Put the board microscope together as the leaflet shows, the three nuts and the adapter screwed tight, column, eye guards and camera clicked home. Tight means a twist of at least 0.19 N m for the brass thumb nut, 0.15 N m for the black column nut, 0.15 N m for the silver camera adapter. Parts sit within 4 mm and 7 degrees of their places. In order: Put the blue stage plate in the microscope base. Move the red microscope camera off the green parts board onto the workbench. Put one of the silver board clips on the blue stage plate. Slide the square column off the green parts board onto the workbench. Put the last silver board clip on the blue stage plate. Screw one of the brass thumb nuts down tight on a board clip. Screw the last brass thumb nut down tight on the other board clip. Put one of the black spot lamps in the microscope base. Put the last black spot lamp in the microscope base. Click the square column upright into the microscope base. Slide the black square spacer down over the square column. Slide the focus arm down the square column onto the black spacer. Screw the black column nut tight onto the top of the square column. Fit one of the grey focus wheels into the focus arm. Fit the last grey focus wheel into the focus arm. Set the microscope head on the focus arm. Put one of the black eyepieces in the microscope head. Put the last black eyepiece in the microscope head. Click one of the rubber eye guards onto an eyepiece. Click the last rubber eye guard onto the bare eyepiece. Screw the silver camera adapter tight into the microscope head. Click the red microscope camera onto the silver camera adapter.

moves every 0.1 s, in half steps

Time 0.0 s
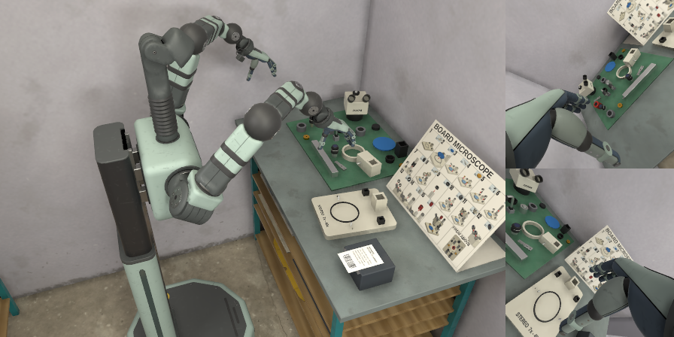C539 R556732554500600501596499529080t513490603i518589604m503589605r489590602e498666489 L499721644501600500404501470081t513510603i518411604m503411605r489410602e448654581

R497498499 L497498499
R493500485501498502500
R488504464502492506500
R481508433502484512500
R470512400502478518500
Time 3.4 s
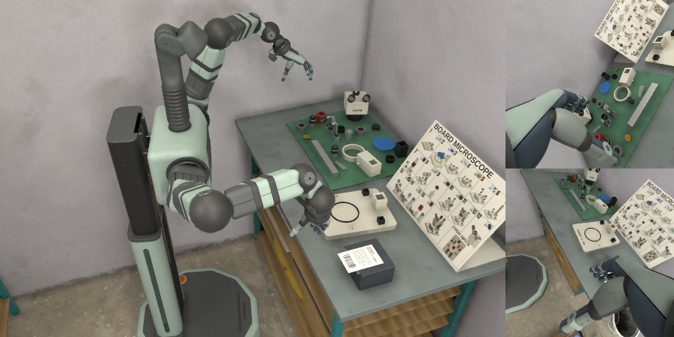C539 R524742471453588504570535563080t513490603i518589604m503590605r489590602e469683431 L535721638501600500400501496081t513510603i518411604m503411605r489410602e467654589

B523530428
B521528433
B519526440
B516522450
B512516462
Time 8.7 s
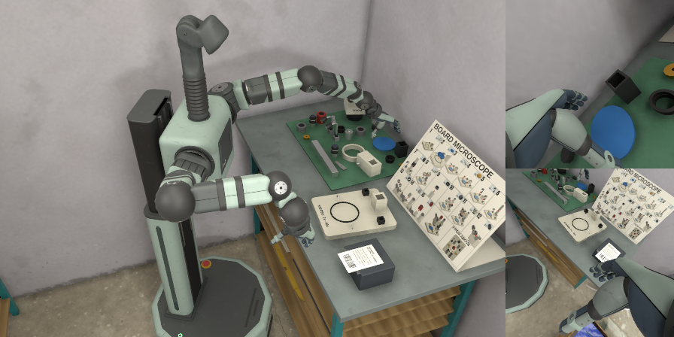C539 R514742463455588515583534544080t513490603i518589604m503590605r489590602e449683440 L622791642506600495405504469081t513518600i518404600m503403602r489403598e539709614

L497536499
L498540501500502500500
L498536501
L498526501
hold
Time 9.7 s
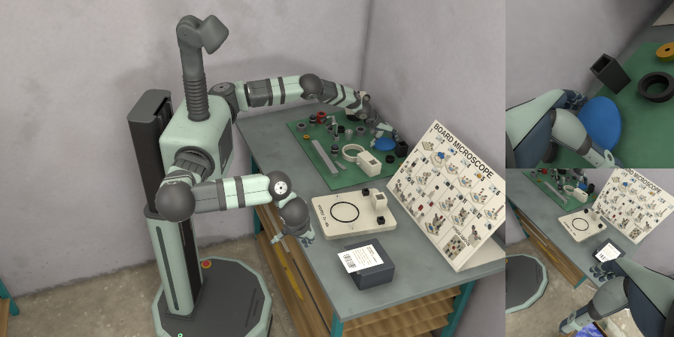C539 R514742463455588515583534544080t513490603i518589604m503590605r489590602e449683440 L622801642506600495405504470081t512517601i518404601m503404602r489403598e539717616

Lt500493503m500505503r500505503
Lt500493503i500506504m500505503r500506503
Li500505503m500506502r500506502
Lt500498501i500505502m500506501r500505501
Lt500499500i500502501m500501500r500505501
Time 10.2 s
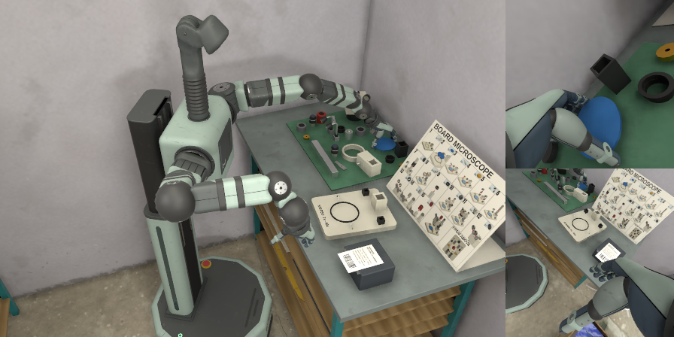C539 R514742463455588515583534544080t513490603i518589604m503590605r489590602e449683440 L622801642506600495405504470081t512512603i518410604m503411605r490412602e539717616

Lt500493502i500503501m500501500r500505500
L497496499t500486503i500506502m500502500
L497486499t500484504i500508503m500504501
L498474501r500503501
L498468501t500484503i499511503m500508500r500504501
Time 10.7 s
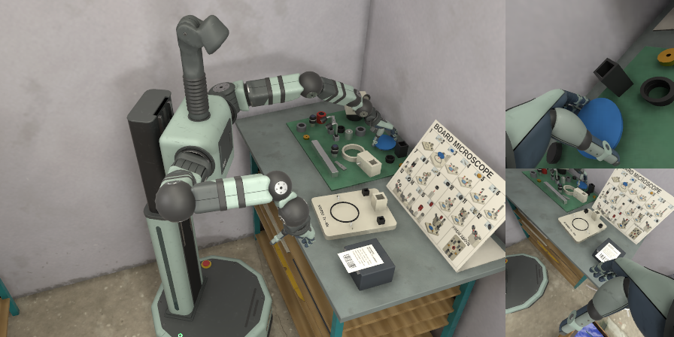C539 R514742463455588515583535544080t513490603i518589604m503590605r489590602e450683440 L622797642506600495405504470081t512510604i518411604m503411606r489415602e539715615

L498470501
L498482501i499509502r500502500
Lt500482504i499507502m501505501
L498498501
hold
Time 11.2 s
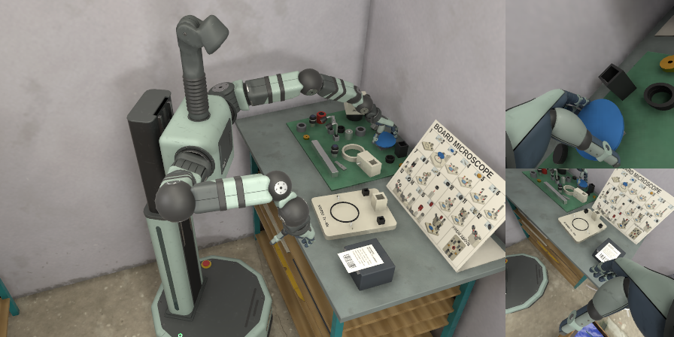C539 R514742463455588515583535544080t513490603i518589604m503590605r489590602e449683440 L622794642506600495405504470081t512511603i518413605m503413606r489416602e539712615

L496496499
L482488489500504500500e499484484
L467476477498508501500e497466470
L448462462497514499500i499506502r501503500e488438462
L434454450497518499500
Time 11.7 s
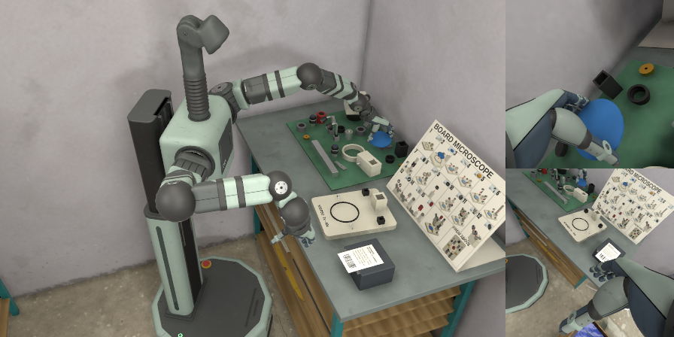C539 R514742463455588515583535544080t513490603i518589604m503590605r489590602e449683440 L614789635506600493403505478081t513510603i518413605m503412606r489416602e538703609

L426454440496520501500
L424462434496522501500
L427472429496524501500
L428480426494526502500
L431490421494526502500
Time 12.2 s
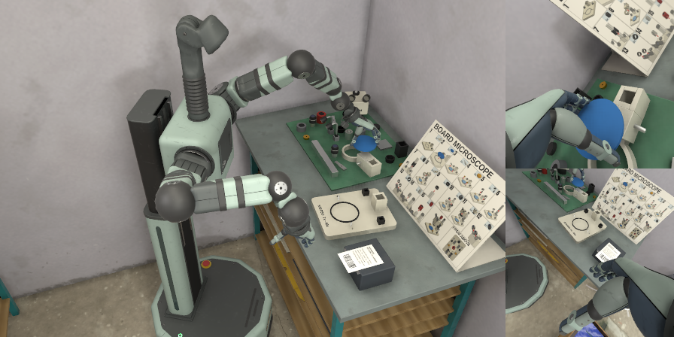C539 R514742463455588515583535544080t513490603i518589604m503590605r489590602e450683440 L595781616504599488400504499081t513510603i518412605m503412606r490416602e530686598

L434496418496524499500
L437498415496524499500e480484456
L443498413494526502500e482490457
L448500410494526502500
L454500408494526502500e481486473
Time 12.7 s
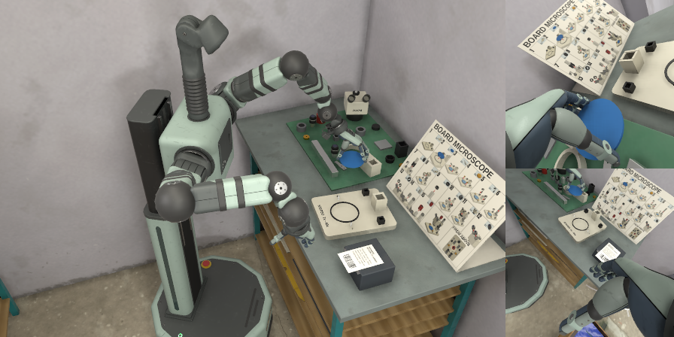C539 R514742463455588515583534544080t513490603i518589604m503590605r489590602e450683440 L579781591501599484403504522081t513510603i518412605m503412606r490416602e524681586

L457500407496524499500e481482485
L462502407496524499500e484482497
L468508405494524502500e492490501
L474516405494524502500t499482504i499506502r500504501e501504496
L479526408496522499500e510516493
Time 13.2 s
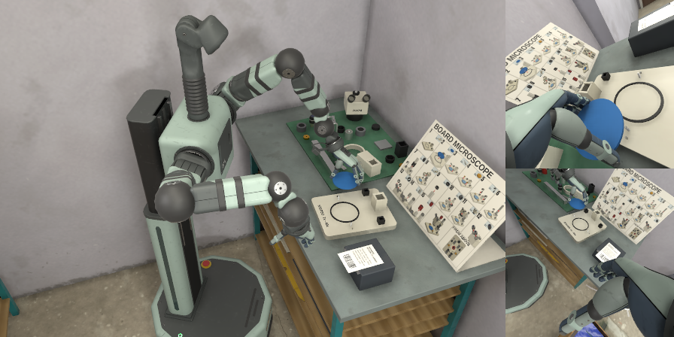C539 R514742463455588515583534544080t513490603i518589604m503590605r489590602e450683440 L571783567497598480409505542081t513510603i518412605m503412606r490416602e520677584

L484532411496520499500e516524491
L488536416496520499500e521532493
L488536424496518499500e523536495
L492534448497512499500e518532492
L496528474498506501500
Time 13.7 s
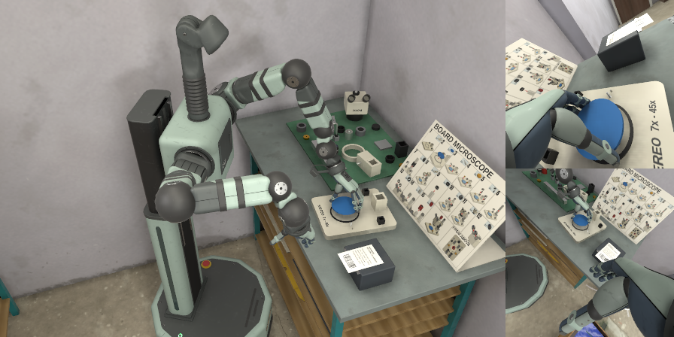C539 R514742463455588515583534544080t513490603i518589604m503590605r489590602e450683440 L568793545494597478418507556081t512510603i518412605m503412606r489416602e525685582

L497518490
hold
L499498503499500498500
hold
L499498503
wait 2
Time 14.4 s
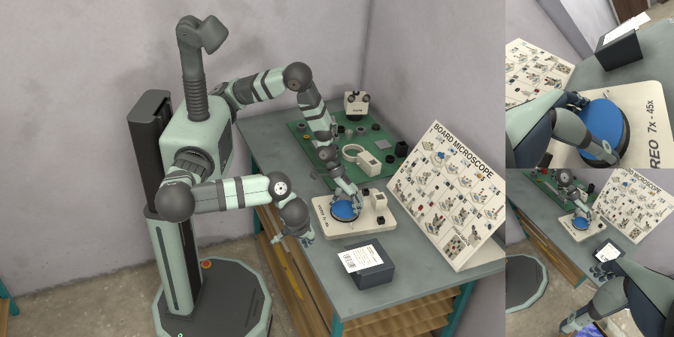C539 R514742463455588516583534544080t513490603i518589604m503590605r489590602e450683440 L568795545494597478418508557081t512510603i518412605m503412606r489416602e526687581

L499498504
hold
Li499505501r501503501
hold
L499500503
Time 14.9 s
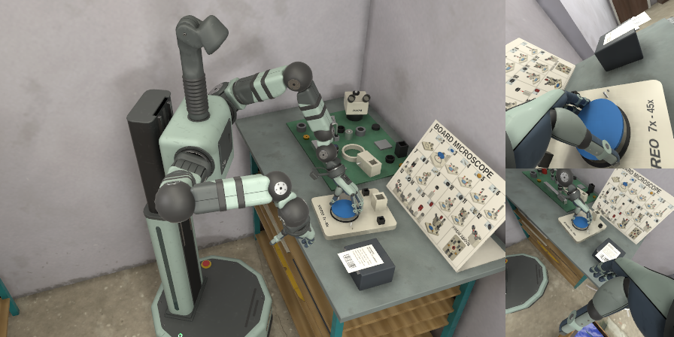C539 R514742463455588516583534544080t513490603i518589604m503590605r489590602e450683440 L568795545494597478418508557081t512510603i518412605m503412606r489416602e526687581

hold
L499502503503500501500
L501504504507500502500e499500498
L503508501507500502500e506506504
L501510502e509508510
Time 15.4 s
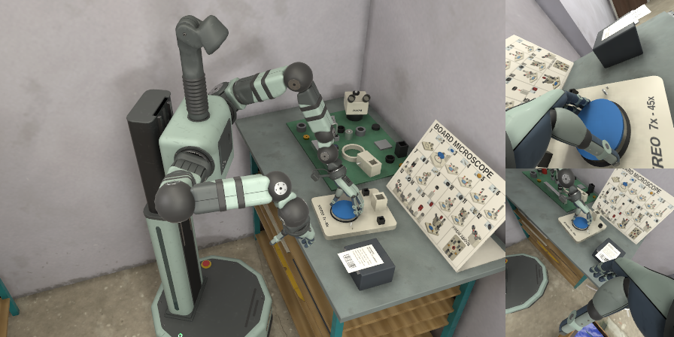C539 R514742463455588516583534544080t513490603i518589604m503590605r489590602e450683440 L568796545492598482418504557081t512510603i518412605m503412606r489416603e527688581

L499508503e509510510
L499506503
L499504503
L499502503
L497502503
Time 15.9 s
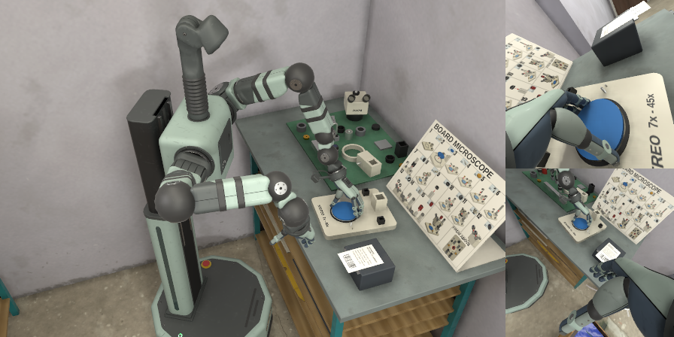C539 R514742463455588516583534544080t513490603i518589604m503590605r489590602e450683440 L568798545493598482418504557081t512510603i518413605m503412606r489416603e528689583

hold
L499502503
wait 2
Lt500491502i500502500m500503500r500501500
L499500504t500501500i500499500m500501500r499500500
Lm500499500r500499500
hold
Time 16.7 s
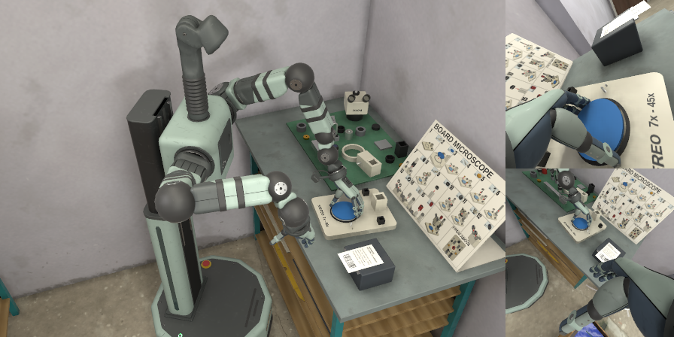C539 R514742463455588516583534544080t513490603i518589604m503590605r489590602e450683440 L569798545493598482418504557081t512512603i518412605m504412605r489416602e528689583

L497498503t500499500i500499500m500498500r501498500
Lt500501499i500498499m500498499r500498500
Lt500505497i500494497m500495497r500495499
L499498503t500507497i500492496m500492496r500489496
L499486504i500492496m500494497
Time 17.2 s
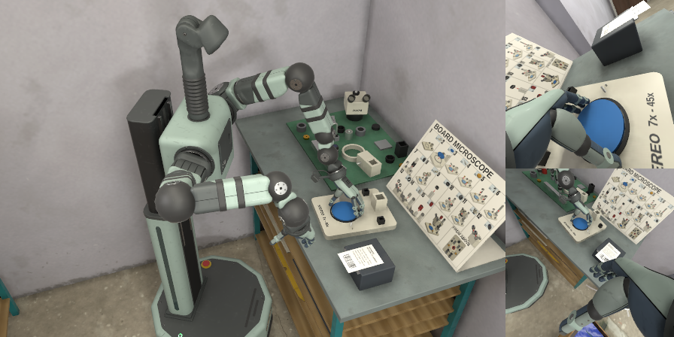C539 R514742463455588515583534544080t513490603i518589604m503590605r489590602e450683440 L568798545492598482418504557081t513514601i518411604m504408603r489411602e528689583

L502474506
L500472506t500501499i500495497
L500476506
L499484504
hold
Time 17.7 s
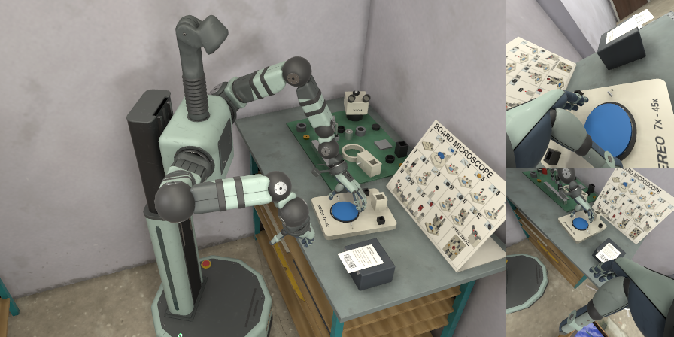C539 R514742463455588516583534544080t513490603i518589604m503590605r489590602e450683440 L569792546493598482418504557081t513518599i518406602m504403601r490403599e526684584

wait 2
Li500497498
Lt500498501i501499499m500502501r500506502
Lt500496503i502502501m501504502r500535500
Lt500493503i502503501m501506503r501559479
Lt500494503i502503501m501506503r502551461
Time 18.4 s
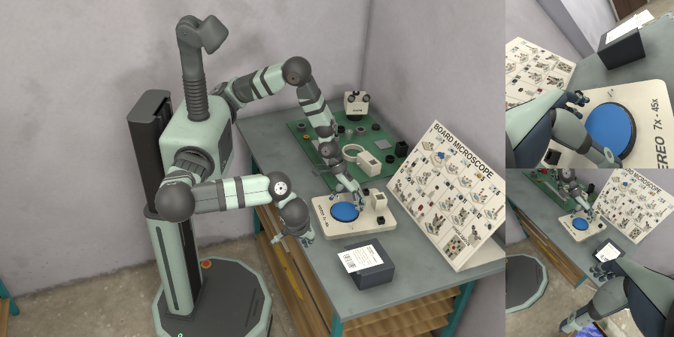C539 R514742463455588516583534544080t513490603i518589604m503590605r489590602e450683440 L569792546492598482418504557081t513515602i519410604m504407603r490440597e526684584

Lm501504502r501527459
Lr501506476
Li500497499
Lr500500497
L499492511500496500500t500497501i500502500m500504500
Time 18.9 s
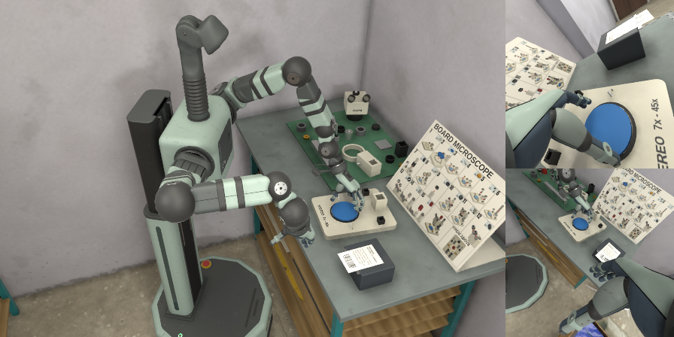C539 R514742463455588516583534544080t513490603i518589604m503590605r489590602e450683440 L569792546492598482418504557081t512511603i520413605m505410605r491466556e526684584

L498478526500490500500t500493501i500506500m500507500r500500499
L498456547503482501500t500490501i500509500m500510500
L497434570503474501500t500489500i500508499m500511500
L495422588503466501500t500489500i500507499m500511500
L494420601505462503500t500496500i500501500m500503500
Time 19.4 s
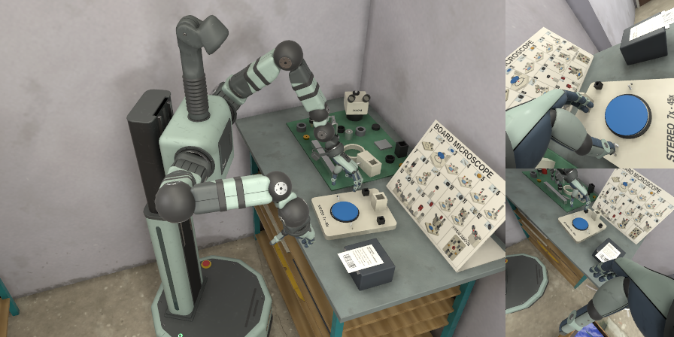C539 R514742463455588516583534544080t513490603i518589604m503590605r489590602e450683440 L569779561495598482408503539060t513497604i520425605m505424605r491466556e517671590

L494428607505458503500t500498500i500501500m500501500
L495442615506456504500t500498500i500502500m500502500
L495460623506452504500t500493500i500504500
L495476630505450503500t500499500i500501500m500501500
L494490632505450503500t499500500i500501500m500501500
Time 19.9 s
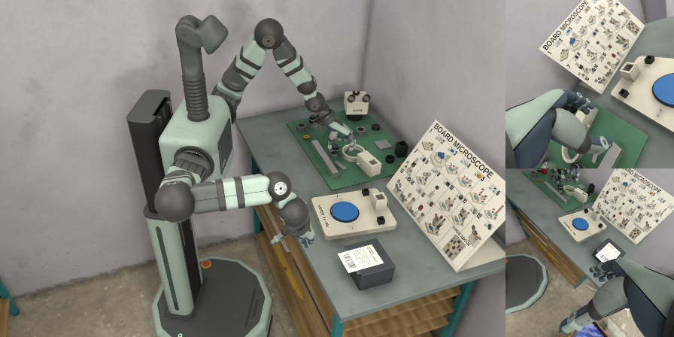C539 R514742463455588516583534544080t513490603i518589604m503590605r489590602e450683440 L567765593499599485400499497051t513492604i520428605m505427605r491466556e504659600

L494496632506450504500t500502500
L494498632508448504500
L493500630508448504500e510506512
L493500630508450504500e516510516
L495498630507450502500e520512523
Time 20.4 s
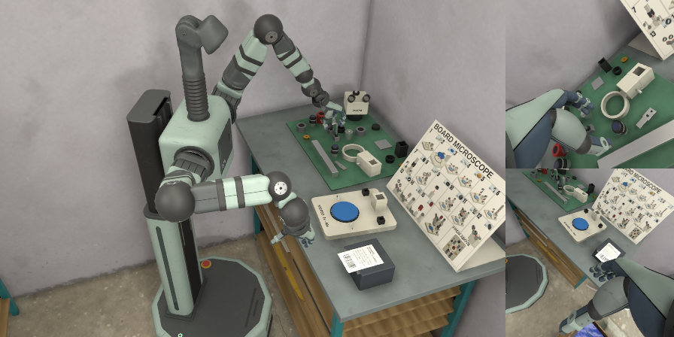C539 R514742463455588516583534544080t513490603i518589604m503590605r489590602e450683440 L566765628501600491413497451053t513494604i520428605m505428605r491466556e505659606

L495502630505450503500e525516526
L493508628505450503500e533524529
L493518624505452503500
L495528617505454503500
L495538609506456504500
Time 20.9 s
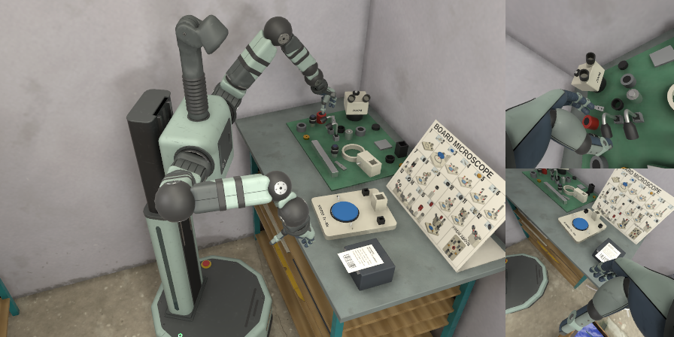C539 R514742463455588516583534544080t513490603i518589604m503590605r489590602e450683440 L565769662502600495444497417053t513494604i520428605m505428605r491466556e514666616

L495548602507460502500
L494554594507464502500
L496554585505468503500
L496544566503474501500
L494532548502480499500
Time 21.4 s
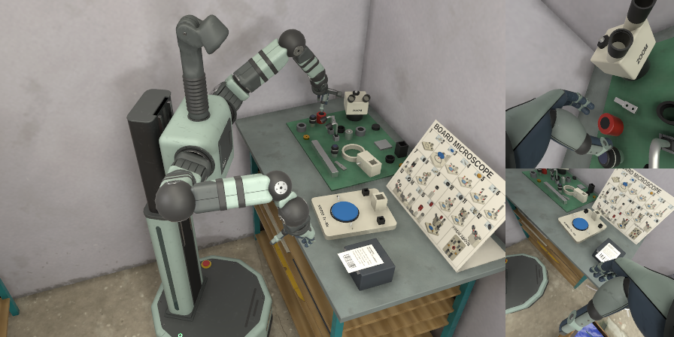C539 R514742464455588515583535544080t513490603i518589604m503590605r489590602e450683440 L564782687500600499474499403053t513494604i520428605m505428605r491466556e525682627

L496518527502488499500
L497506509
hold
hold
hold
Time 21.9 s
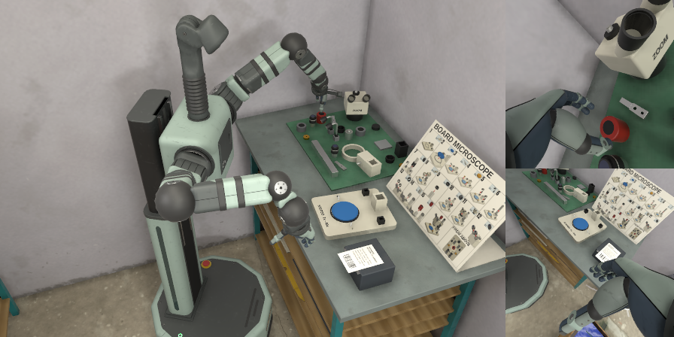C539 R514742464455588515583534544080t513490603i518589604m503590605r489590602e450683440 L564785690500600500479500402053t513494604i520428605m505428605r491466556e526685629

hold
hold
L499498498
L499498496
hold
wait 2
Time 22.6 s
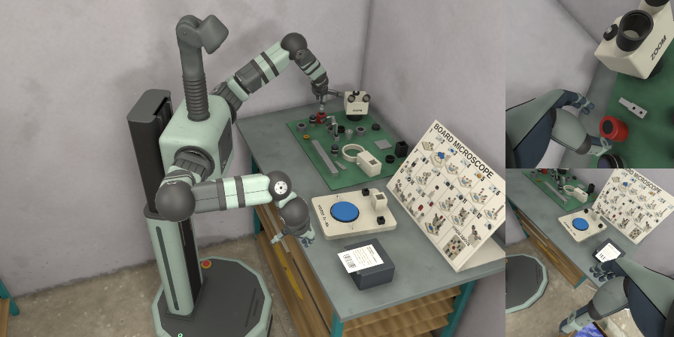C539 R514742464455588515583535544080t513490603i518589604m503590605r489590602e450683440 L564785690500600500479500402053t513494604i520428605m505428605r491466556e526685629

L498512501
L496526499
L496538499
L497542499
L497536499499502498500
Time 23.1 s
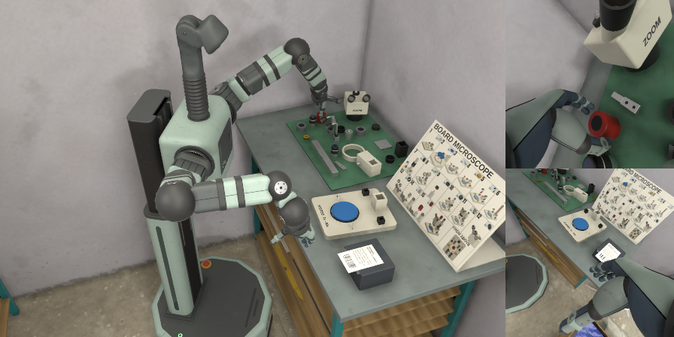C539 R514742464455588515583535544080t513490603i518589604m503590605r489590602e450683440 L564793689500600500479500402053t513494604i520428605m505428605r491466556e529690630

L496526501
L496514501
hold
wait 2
Lt500496500i500504500m500503500
Lt500495500i500505500m500505500
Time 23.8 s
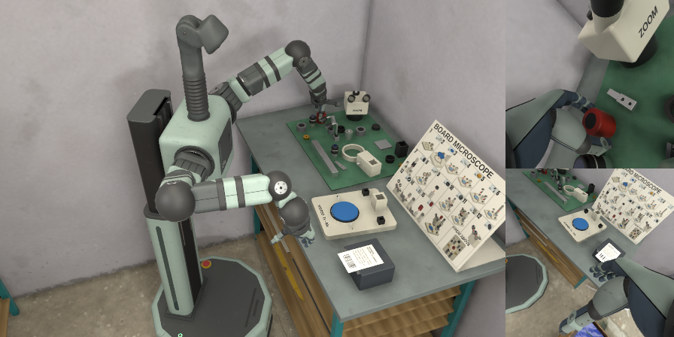C539 R514742464455588515583534544080t513490603i518589604m503590605r489590602e450683440 L564796690500600500478500402052t513493604i520429605m505428605r491466556e530693631

Lt500495500i500505500m500505500
Lt500495500i500505500m500505500
Lt500496500i500505500m500505500
Lt500496500i500505500m500505500
Lt500496500i500499500m500505500
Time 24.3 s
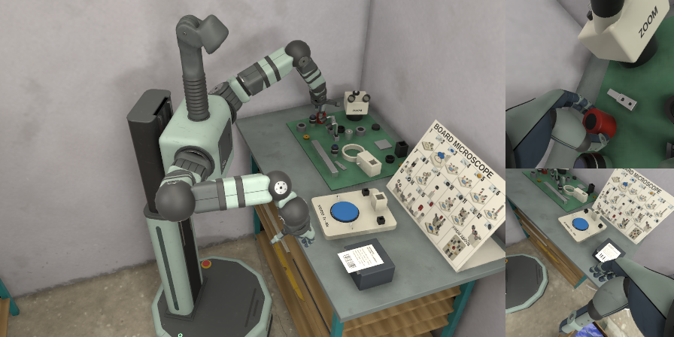C539 R514742464455588515583535544080t513490603i518589604m503590605r489590602e450683440 L564796690500600500478500402038t513487605i520436605m505436605r491466556e530693631

Li500502500m500502500
Lt501483497i499508499m500507498r500500498
Lt502476494i499512497m500510496
Lm500511496r500500497
Lt502477493i499513497m500512496
L498490501t501477494r500500498
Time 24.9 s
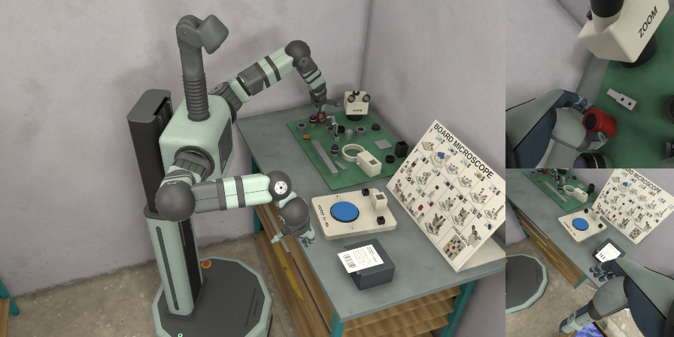C539 R514742464455588515583535544080t513490603i518589604m503590605r489590602e450683440 L564796690500600500478500402034t513484604i520437605m505437605r491466553e530693631

L500478500r500500498
L499470498r500500498
L497470499
L496476501t502473492i499514497m500513496r500499498
Lt503470491i498515497m499515496r500499498
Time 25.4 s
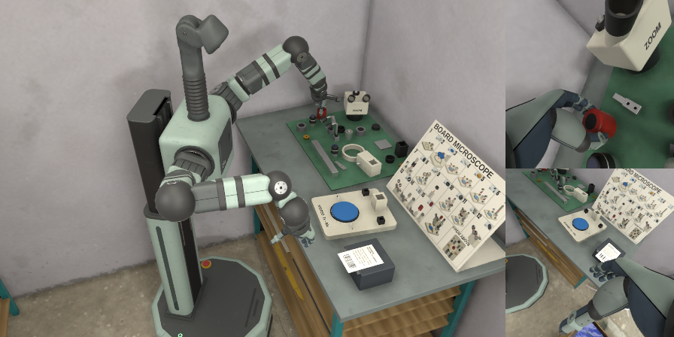C539 R514742464455588515583535544080t513490603i518589604m503590605r489590602e450683440 L564790690500600500478500402034t512485604i520438605m505438605r491466550e528688630

Lt503467489i498517496m499516495r500499498
Lr500499498
Lm500516494
L494498508500496500500r500499499
L486496521500492500500
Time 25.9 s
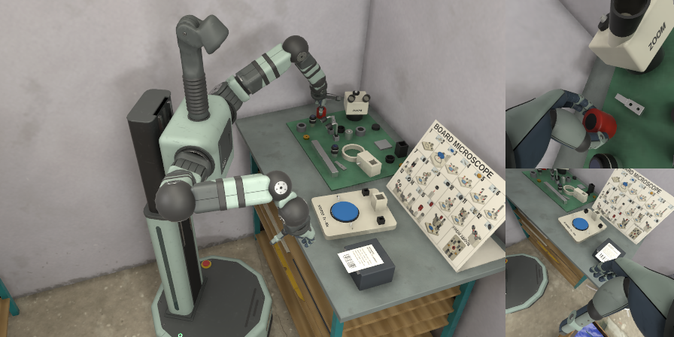C539 R514742463455588515583535544080t513490603i518589604m503590605r489590602e450683440 L563790691500600500480500402034t512484605i520438605m505438605r491464547e528688630

L474496542500486500500
L462496565500478500500
L457498575499474498500
L457498575499474498500
L466502557500480500500
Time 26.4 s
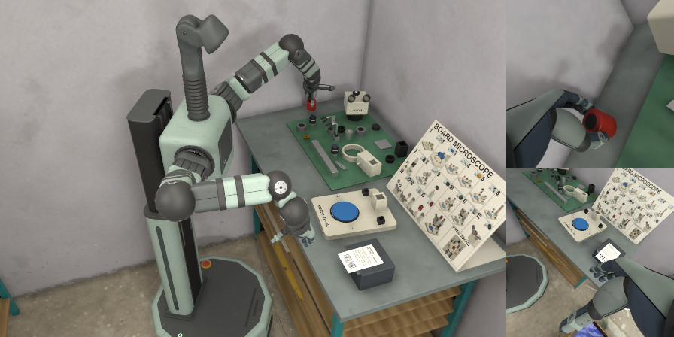C539 R514742464455588515583534544080t513490603i518589604m503590605r489590602e450683440 L553790708501600499501499400034t512484605i520438605m505438605r491464547e525691640

L479510534500488500500
L490512514500494500500
L495506504
hold
hold
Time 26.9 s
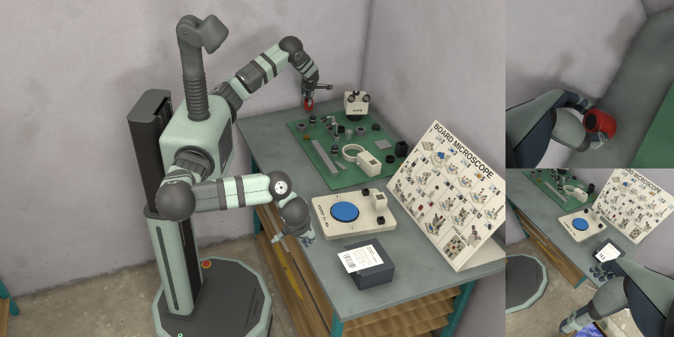C539 R514742464455588515583535544080t513490603i518589604m503590605r489590602e450683440 L552792711501600499505499400034t512484605i520438605m505438605r491464547e524695643

L497514499501500497500
L497530499
L496532499501500497500
L497520499
L497508499
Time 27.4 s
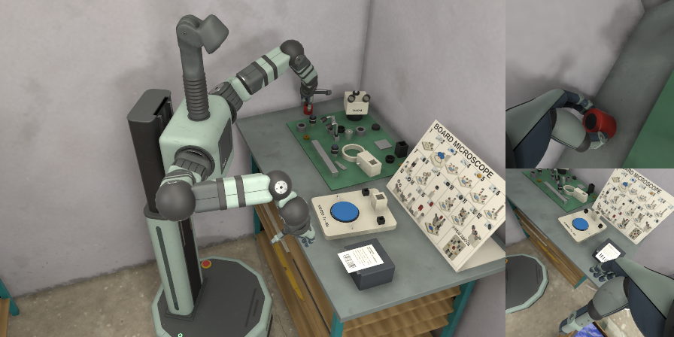C539 R514742464455588515583535544080t513490603i518589604m503590605r489590602e450683440 L551798711502600500505500400034t512484605i520438605m505438605r491464547e525699644

hold
Lt504467488
hold
Lt503475493i498513497m500512496
Lt501491499i499504499m500504499
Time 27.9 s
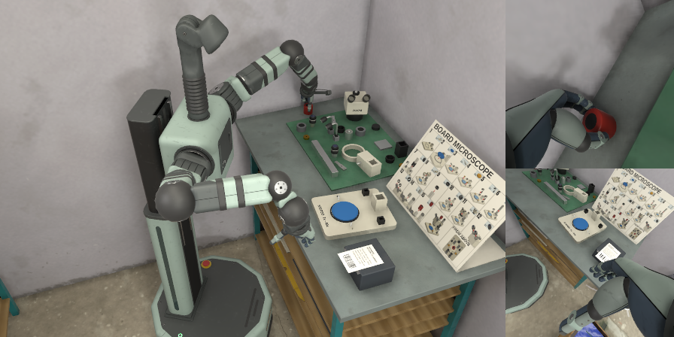C539 R514742464455588515583534544080t513490603i518589604m503590605r489590602e450683440 L551798711502600500505500400034t513485605i520438605m505438605r491464547e525699644

Lt499500500i500499500m500499500
Lt499501500
hold
Lt500501500i500499500m500499500
L498500501t500502500i500497500m500497500
Lt500507500i500493500m500493500r500501502
Lt500508500i500491500m500491500r500501504
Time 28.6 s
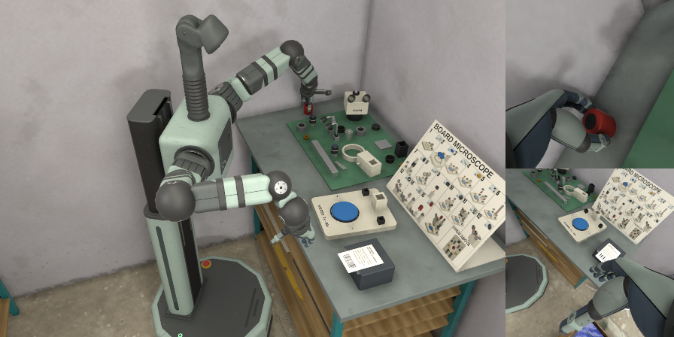C539 R514742464455588515583535544080t513490603i518589604m503590605r489590602e450683440 L551799711502600500505500400043t512489605i520433605m505433605r491464547e525699644

Lt500505500i500495500m500494500r500501504
Lm500498500r500501505
Lr500501504
L497496499r500501504
L497484499
